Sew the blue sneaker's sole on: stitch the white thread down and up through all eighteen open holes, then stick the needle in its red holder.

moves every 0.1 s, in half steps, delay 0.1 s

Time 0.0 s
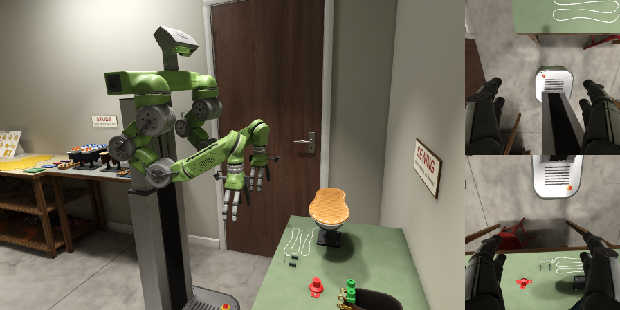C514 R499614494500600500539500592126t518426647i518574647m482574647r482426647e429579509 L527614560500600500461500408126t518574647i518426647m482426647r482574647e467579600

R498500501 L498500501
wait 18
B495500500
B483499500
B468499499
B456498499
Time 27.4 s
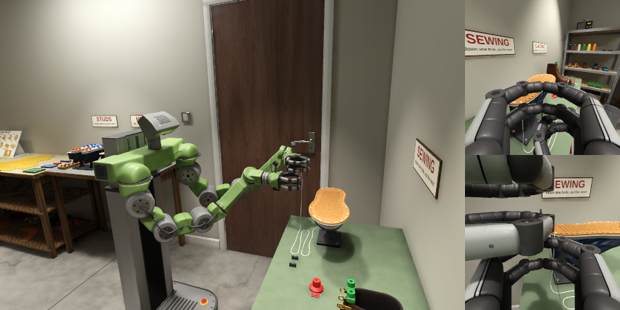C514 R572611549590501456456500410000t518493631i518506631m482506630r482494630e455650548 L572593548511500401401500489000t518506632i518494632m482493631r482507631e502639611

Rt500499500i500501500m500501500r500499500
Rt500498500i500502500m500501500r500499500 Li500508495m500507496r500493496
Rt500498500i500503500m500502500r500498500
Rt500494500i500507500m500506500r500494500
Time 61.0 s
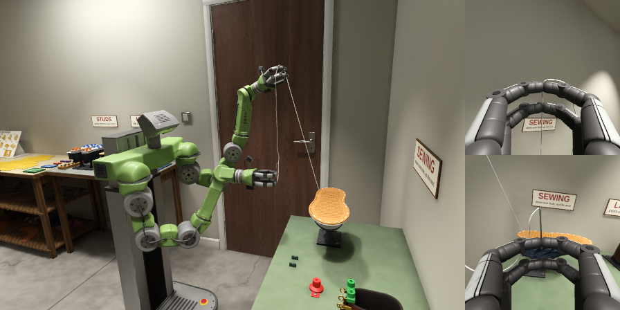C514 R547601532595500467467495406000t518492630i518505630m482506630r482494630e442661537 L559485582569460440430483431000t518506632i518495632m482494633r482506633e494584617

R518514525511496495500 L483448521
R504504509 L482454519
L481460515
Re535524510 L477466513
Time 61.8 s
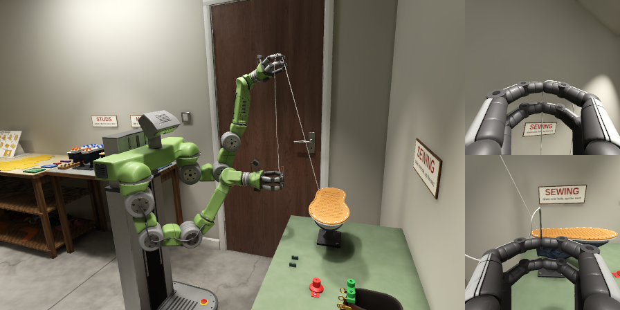C514 R550604535595500469469500405000t518492630i518505630m482506630r482494630e443662538 L559477585570460440430482431000t518506632i518495632m482495632r482506632e492574620

hold
R494496501
R491496500
R488494499
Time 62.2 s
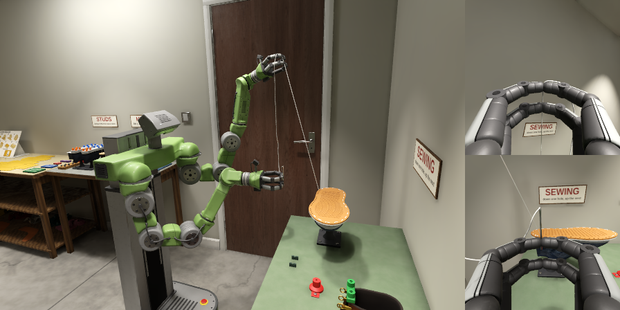C514 R550604535595500469469500405000t518492630i518505630m482506630r482494630e442662538 L559477586570460440430482431000t518506632i518495632m482495632r482506632e492574621

hold
Re536524512
Re536524512
Re536524512
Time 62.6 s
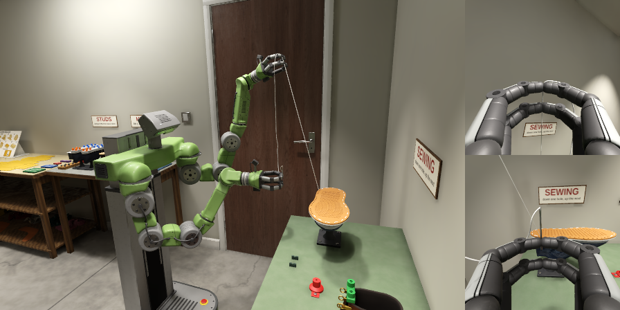C514 R549603535595500469469500405000t518492630i518505630m482506630r482494630e442662538 L559477586570460440430482431000t518506632i518495632m482495632r482506632e492574621

R494496501
hold
hold
hold
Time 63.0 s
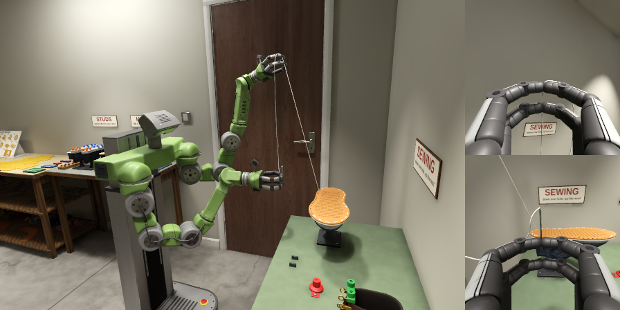C514 R549603535595500469469500405000t518492630i518505630m482506630r482494630e442662538 L559477586570460440430482431000t518506632i518495632m482495632r482506632e492574621

hold
L477500502504500498500
L477524497507498501500
L476556491514498507500
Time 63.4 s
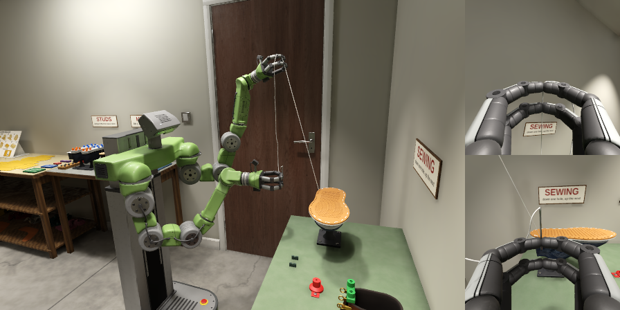C514 R549603535595500469469500405000t518492630i518505630m482506630r482494630e442662538 L558480585570462440431483430000t518506632i518495632m482495632r482506633e492577620

L479588483522498514500
L487612475525498517500
L495628469529500520500
L497630469530500522500
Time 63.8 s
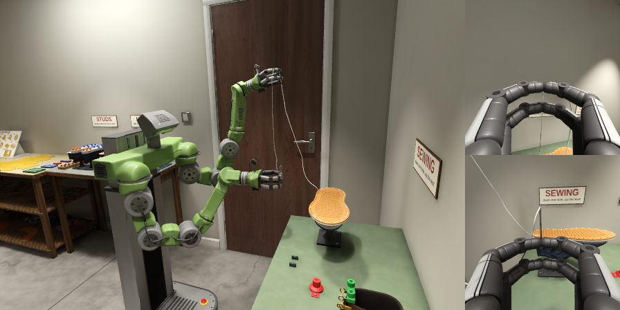C514 R549603535595500469469500405000t518492630i518505630m482506630r482494630e442662538 L555503581574481436434488426000t518506632i518495632m482495632r482506633e490590619

L493626470529500520500
Re500498500 L489624472529502520500e516560486
L487624473531502519500
L493624475532502521500
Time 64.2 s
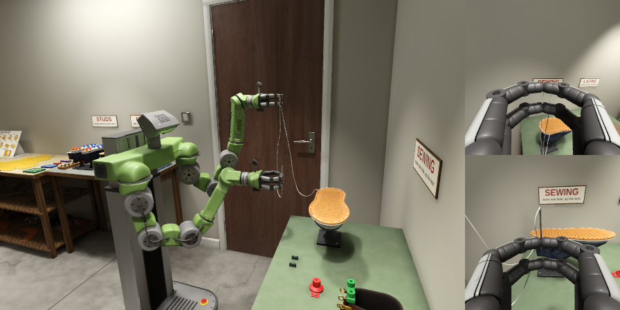C514 R549603535595500469469500405000t518492630i518505630m482506630r482494630e442662538 L554532575576504435435495424000t518506632i518495632m482495632r482506633e491604615

L493620475530502522500
L493618479531504523500
L497612484534504526500
L501606488537504527500
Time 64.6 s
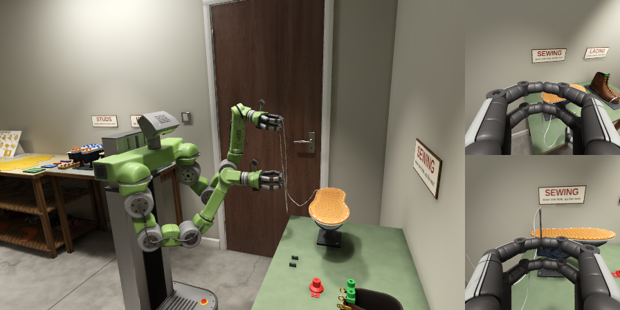C514 R549603535595500469469500405000t518492630i518505630m482506630r482494630e442662538 L553558571571531437434501425000t518506632i518495632m482495632r482506633e486612611

L504600494536504530500m500508495r500491495
L505596496536504530500t500499497i500503496m500503496r500497496
R500500500 L503588497533504529500t500508499i500493498m500493498r500507498
R513504505 L502570499526504523500t500513500i500486499m500487499r500514499
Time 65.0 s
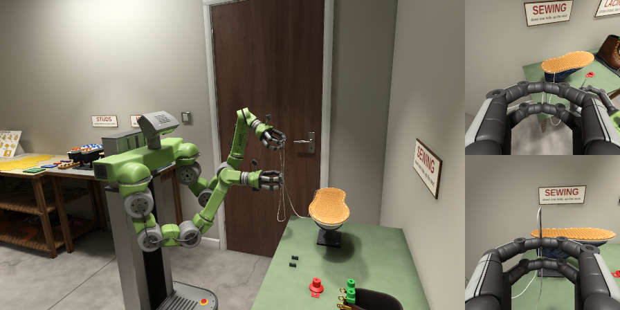C514 R549603535595500469469500405000t518492630i518505630m482506630r482494630e442662538 L554578570562557446431505428000t518507631i518495631m482494632r482506632e486613607

R533510514e507496501 L501552502519506518500t500512500i500486500m500486500r500514500e517504490
R557522524 L501534506509506509500m500491500r500509500
R573528530 L501518513497508499500t500496500i500502500m500502500r500498500
R568526528 L501504522477516484500t500494500r500495500
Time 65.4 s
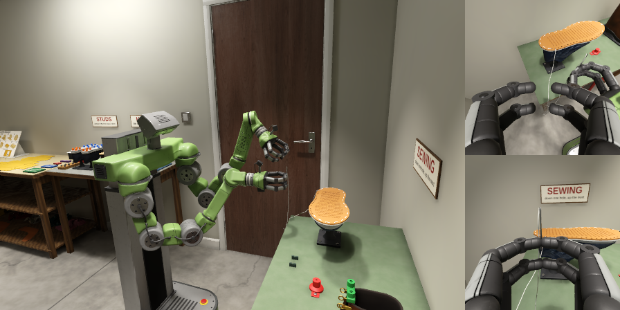C514 R559607539595500469469500405000t518492630i518505630m482506630r482494630e447659540 L555589571554568450428506431023t518520631i518481631m482481631r482519631e488616607

R549520521 L506496522457526469500
R526510512 L519502498441538463500
R506502504 L534510469433550465500
L544518442438550471500
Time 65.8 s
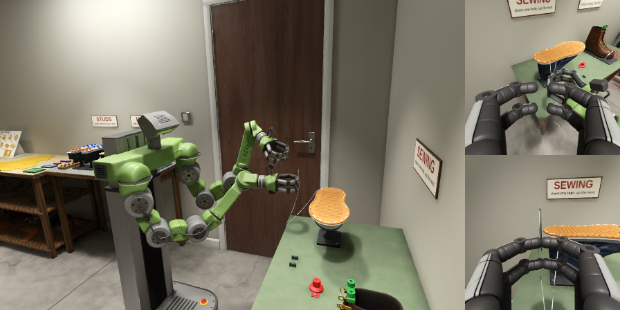C514 R568610543595500469469500405000t518492630i518505630m482506630r482494630e451657541 L559589570546528416412501452012t518514631i518486630m482486631r482514631e494639618

L543522425448544482500
L531516420466530489500
L516506429482516495500
L504500447492506497500
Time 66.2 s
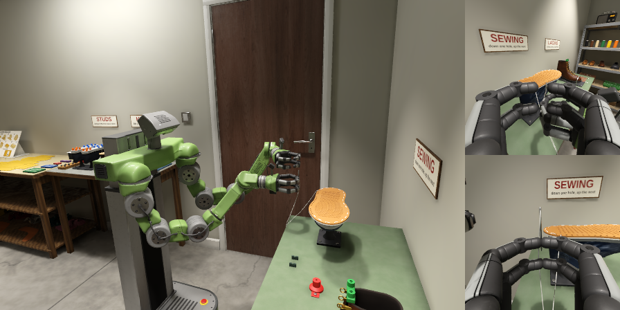C514 R568611543595500469469500405000t518492630i518505630m482506630r482494630e451657541 L566592555526501403403500474012t518514631i518486630m482486631r482514631e497648614

L499498465
L499498483
hold
hold
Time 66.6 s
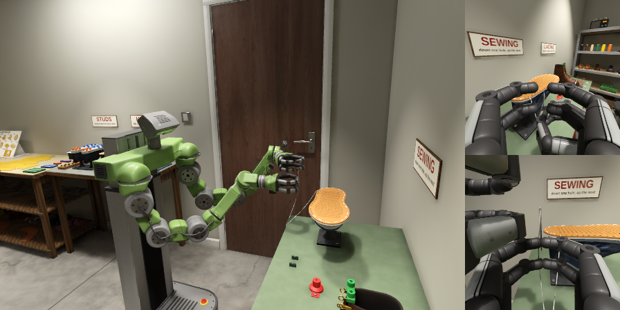C514 R568611543595500469469500405000t518492630i518505630m482506630r482494630e451657541 L566592550525500403403500475012t518514631i518486630m482486631r482514631e497648611

hold
hold
R499498498
R501500497 L496498495
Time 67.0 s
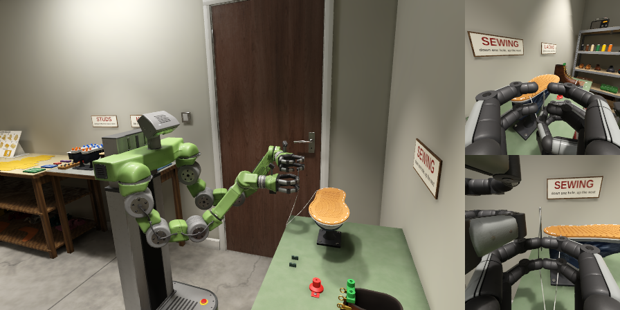C514 R568611543595500469469500405000t518492630i518505630m482506630r482494630e451657541 L566592550526500403403500474012t518514631i518486630m482486631r482514631e497648611

R500500496
hold
hold
hold
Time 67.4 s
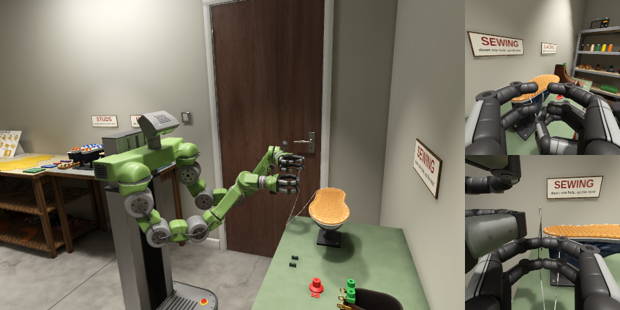C514 R569611542595500469469500405000t518492630i518505630m482506630r482494630e451657541 L566592550526500403403500474012t518514631i518486630m482486631r482514631e497648611

hold
hold
hold
hold
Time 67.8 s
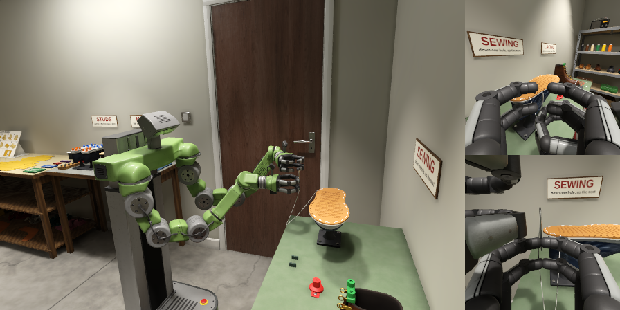C514 R569611543595500469469500405000t518492630i518505630m482506630r482494630e451657541 L566592550526500403403500474012t518514631i518486630m482486631r482514631e497648611

hold
hold
hold
hold
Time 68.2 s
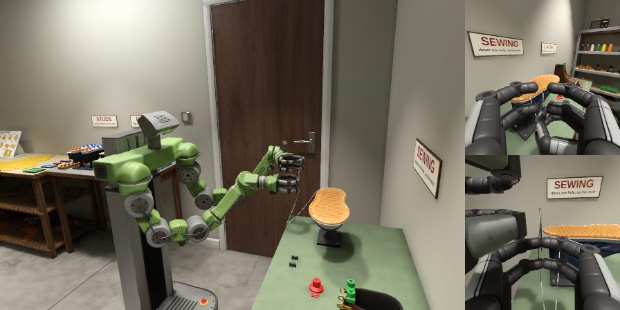C514 R569611543595500469469500405000t518492630i518505630m482506630r482494630e451657541 L566592550526500403403500474012t518514631i518486630m482486631r482514631e497648611

hold
hold
hold
hold
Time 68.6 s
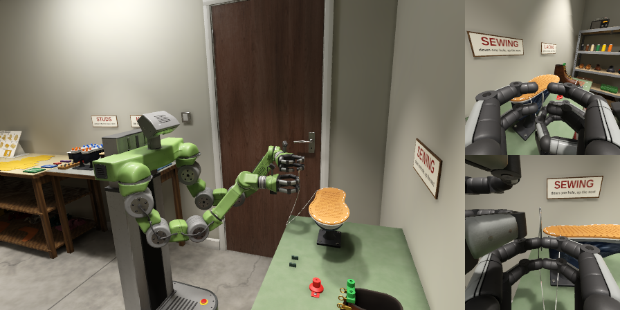C514 R569611543595500469469500405000t518492630i518505630m482506630r482494630e451657541 L566592550526500403403500474012t518514631i518486630m482486631r482514631e497648611

hold
hold
hold
hold
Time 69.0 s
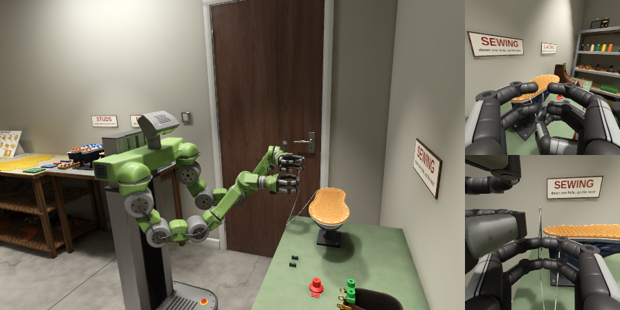C514 R569611543595500469469500405000t518492630i518505630m482506630r482494630e451657541 L566592550526500403403500474012t518514631i518486630m482486631r482514631e497648611

hold
hold
hold
hold
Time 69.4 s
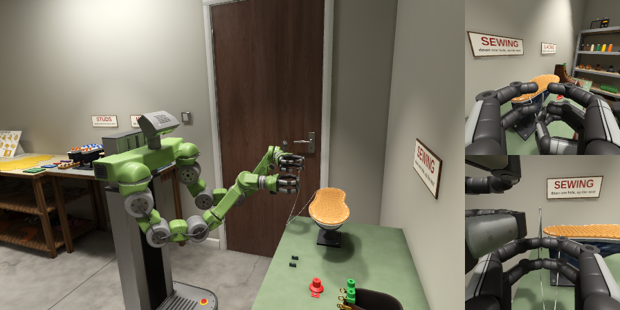C514 R569611543595500469469500405000t518492630i518505630m482506630r482494630e451657541 L566592550526500403403500474012t518514631i518486630m482486631r482514631e497648611

hold
hold
hold
hold
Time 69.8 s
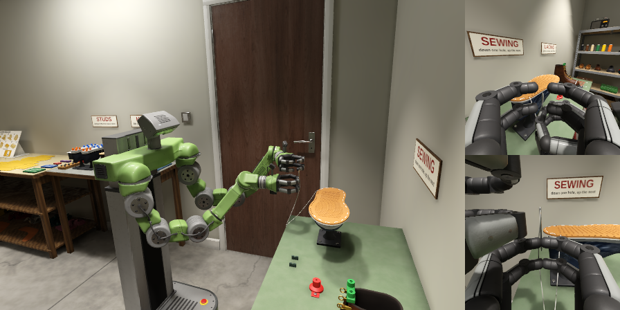C514 R569611543595500469469500405000t518492630i518505630m482506630r482494630e451657541 L566592550526500403403500474012t518514631i518486630m482486631r482514631e497648611

hold
hold
hold
hold
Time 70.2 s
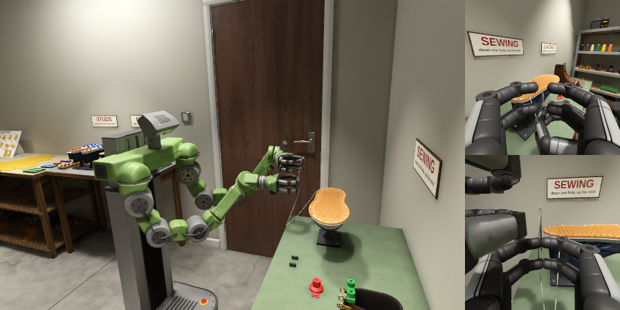C514 R569611543595500469469500405000t518492630i518505630m482506630r482494630e451657541 L566592550526500403403500474012t518514631i518486630m482486631r482514631e497648611

hold
hold
hold
hold
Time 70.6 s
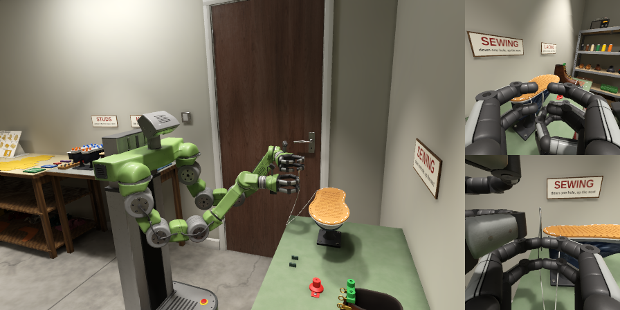C514 R569611543595500469469500405000t518492630i518505630m482506630r482494630e451657541 L566592550526500403403500474012t518514631i518486630m482486631r482514631e497648611

hold
hold
hold
hold
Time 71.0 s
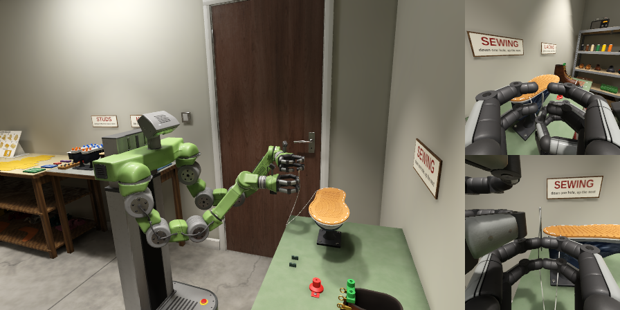C514 R569611543595500469469500405000t518492630i518505630m482506630r482494630e451657541 L566592550526500403403500474012t518514631i518486630m482486631r482514631e497648611

hold
hold
hold
hold
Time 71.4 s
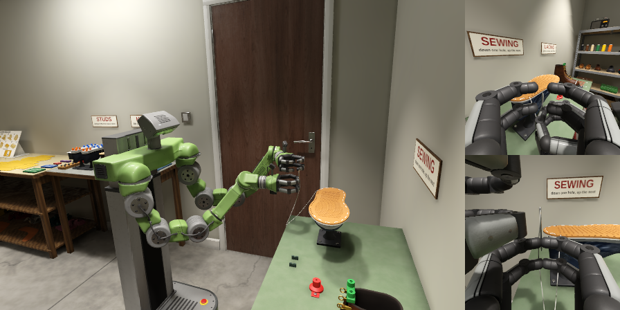C514 R569611543595500469469500405000t518492630i518505630m482506630r482494630e451657541 L566592550526500403403500474012t518514631i518486630m482486631r482514631e497648611

hold
hold
hold
hold
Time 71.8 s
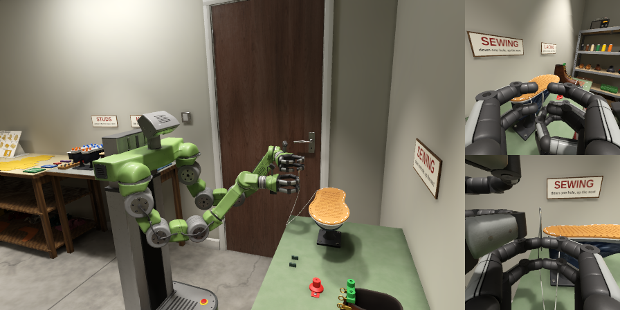C514 R569611543595500469469500405000t518492630i518505630m482506630r482494630e451657541 L566592550526500403403500474012t518514631i518486630m482486631r482514631e497648611

hold
hold
hold
hold
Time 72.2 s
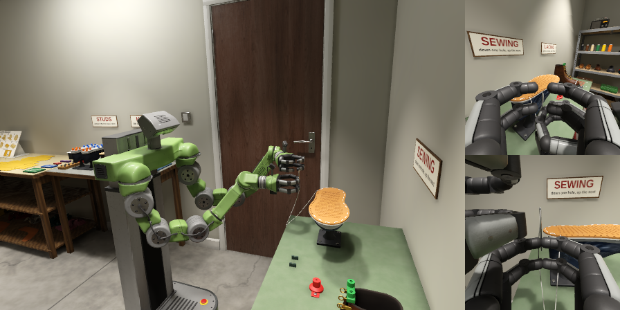C514 R569611543595500469469500405000t518492630i518505630m482506630r482494630e451657541 L566592550526500403403500474012t518514631i518486630m482486631r482514631e497648611

hold
hold
hold
hold
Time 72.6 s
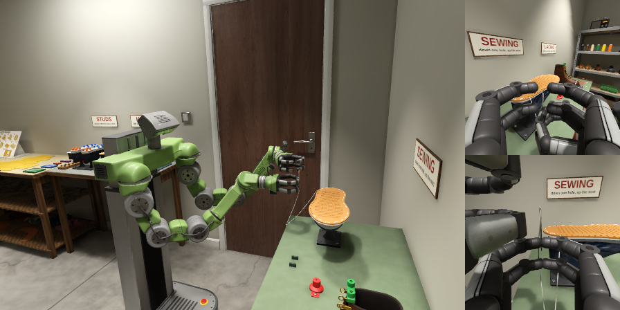C514 R569611543595500469469500405000t518492630i518505630m482506630r482494630e451657541 L566592550526500403403500474012t518514631i518486630m482486631r482514631e497648611

hold
hold
hold
hold
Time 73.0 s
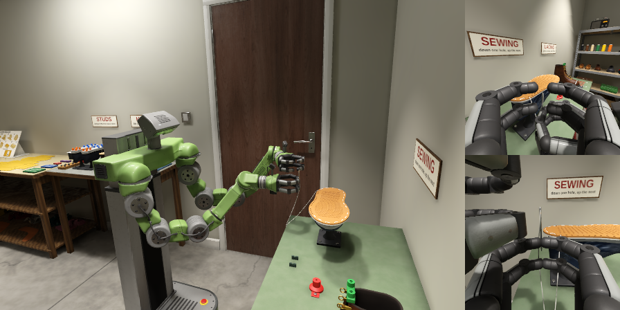C514 R569611543595500469469500405000t518492630i518505630m482506630r482494630e451657541 L566592550526500403403500474012t518514631i518486630m482486631r482514631e497648611

hold
hold
L499498489
L502498479
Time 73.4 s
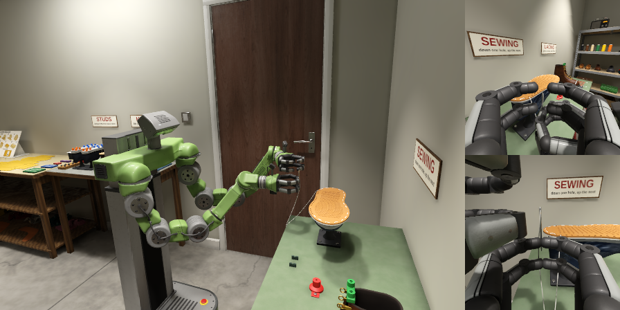C514 R569611543595500469469500405000t518492630i518505630m482506630r482494630e451657541 L566592548526500403403500474012t518514631i518486630m482486631r482514631e497648611

L504498470
L506498464
L505496472
L501496482t500498500i500503500m500503500r500497500
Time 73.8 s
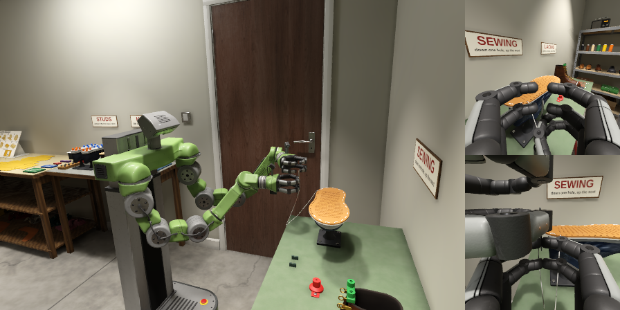C514 R569611542595500469469500405000t518492630i518505630m482506630r482494630e451657541 L568592542525500403403500475011t518514631i518486630m482486631r482514631e498647607

L498498492t500496500i500505500m500505500r500495500
Lt500496500i500505500m500505500r500495500
Lt500496500i500505500m500505500r500495500
Lt500496500i500505500m500505500r500495500
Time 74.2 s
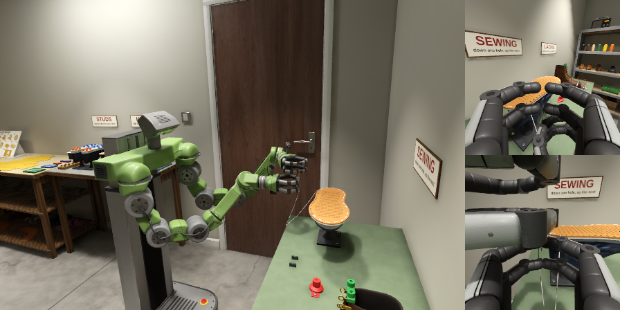C514 R569611543595500469469500405000t518492630i518505630m482506630r482494630e451657541 L568592542526500403403500474002t518509631i518491631m482491631r482509631e498647607

Lt500496500i500505500m500505500r500495500
Lt500496500i500505500m500501500r500499500
L496498500t500495500i500506500m500500499r500500499
L496498502t500495499i500506499
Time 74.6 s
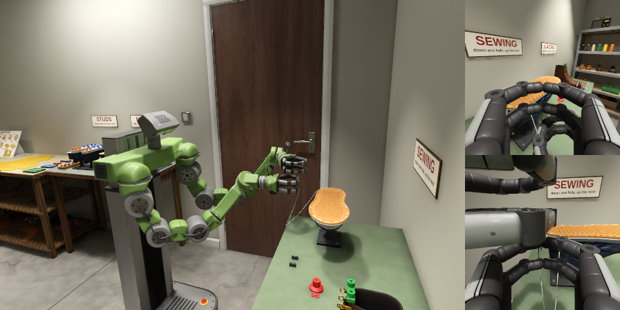C514 R569611543595500469469500405000t518492630i518505630m482506630r482494630e451657541 L568592542526500403403500474000t518506633i518494633m482492631r482508631e498647607

L496498502t500494498
Rt500502499i500496498m500496498r500504498 L496498502t500496497i500506496m500505498r500495498
Rt500501499i500499499m500498499r500501499 Lt500495496i500509494m500507497r500493497
Rt500499500i500501500m500501500r500499500 Lm500507497r500493497
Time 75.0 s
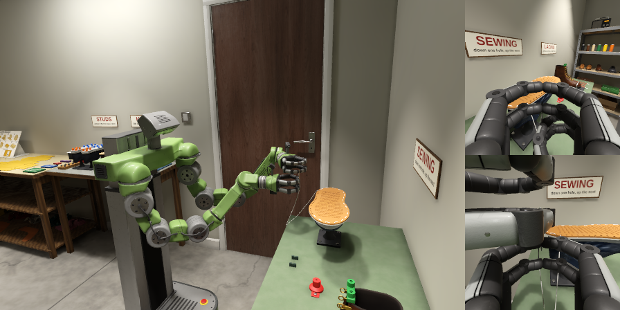C514 R569611543595500469469500405000t518492630i518505630m482506631r482493630e451657541 L568592542526500403403500474000t518506632i518494633m482494631r482506631e498647607

Rt500498500i500502500r500499500 Lt500495496
Rt500497500i500502500m500502500r500498500
Rt500495500i500507500m500505500r500495500
Ri500507500m500506500r500494500
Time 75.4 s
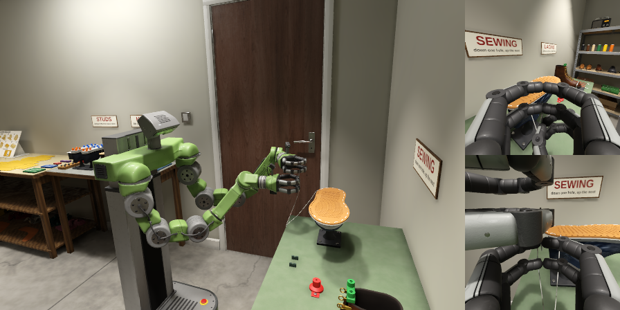C514 R569611543595500469469500405003t518489630i518508630m482509631r482491631e451657541 L568592542526500403403500474000t518506632i518495632m482494631r482506631e498647607

Ri500506500m500505500
hold
hold
R496498500
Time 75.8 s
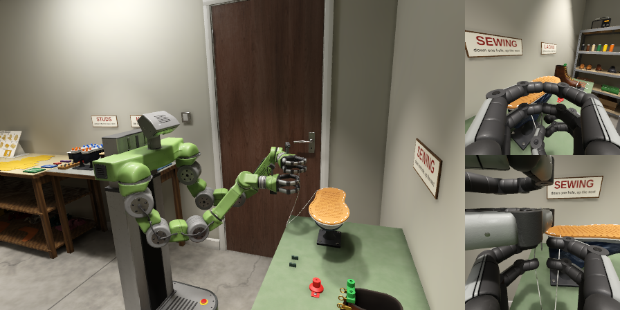C514 R569611543595500469469500405011t518487630i518514630m482513631r482486631e451657541 L568592542526500403403500474000t518506632i518495632m482494631r482506631e498647607

R488498503
R478500504
R462506498 L499498498
R449516486 L502496499
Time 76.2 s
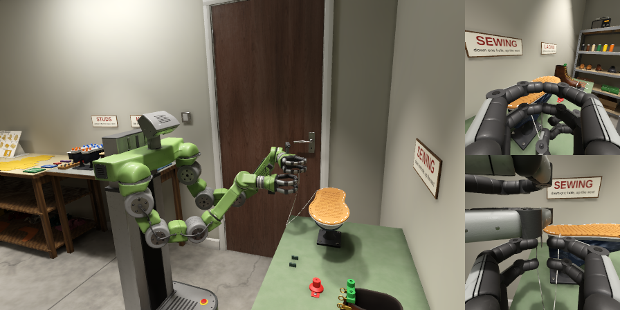C514 R564611543595500469469500405012t518486630i518514630m482514631r482486631e448660541 L568592542526500403403500474000t518506632i518495632m482494631r482506631e498647607

R452532458 L504496498
R466544430 L505496497
R498546415 L507498497
R531538415 L507496497
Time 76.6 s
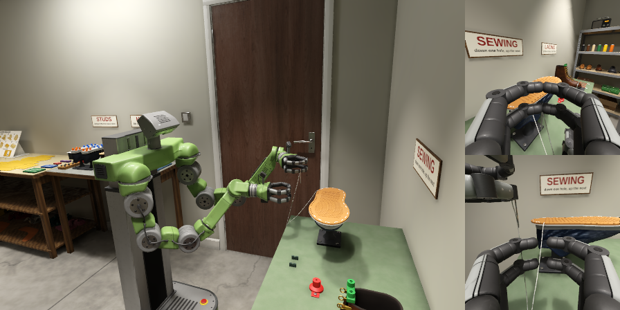C514 R559621528595500469469500405012t518486630i518514630m482514631r482486631e440668533 L570592542525500403403500475000t518506632i518495632m482494631r482506631e499646607

R566526428 L507496497
R590516446 L509496491
R589508468 L519498474
R574502488 L527498454
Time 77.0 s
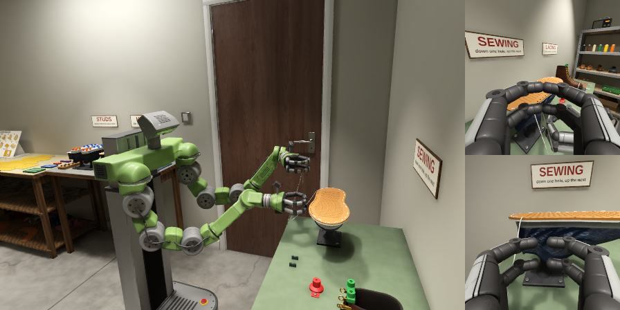C514 R576624518595500469469500405012t518486630i518514630m482514631r482486631e450663529 L573591539525500403403500475000t518506632i518495632m482494631r482506631e501644605

R550500508 L533498437
R528498518 L536498429
R512496517 L529500434
R504496509 L520502447
